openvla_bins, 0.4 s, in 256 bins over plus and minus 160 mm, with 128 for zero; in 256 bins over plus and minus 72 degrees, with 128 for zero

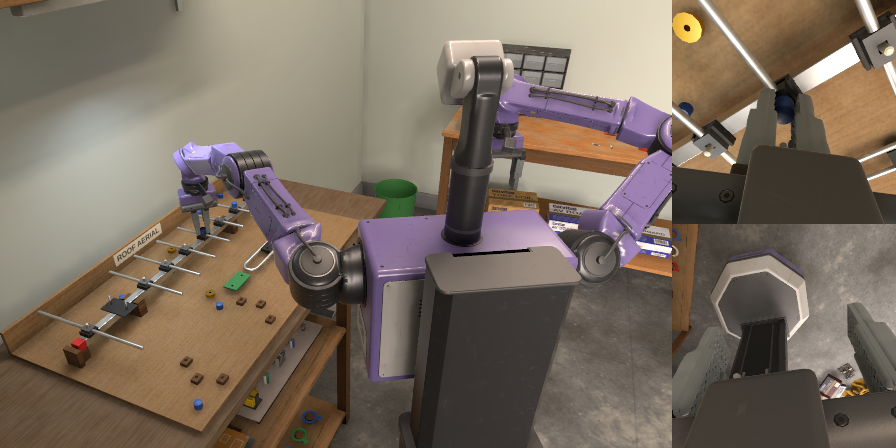R 365 -96 1228, 0 85 52, 99 -6 9, 94. L -373 12 1466, 0 84 54, 93 -20 31, 16. Base. Camera 859, -1 -85 -52

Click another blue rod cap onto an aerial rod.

128 128 128 128 128 128 255 128 117 121 128 128 128 1 128 128 128
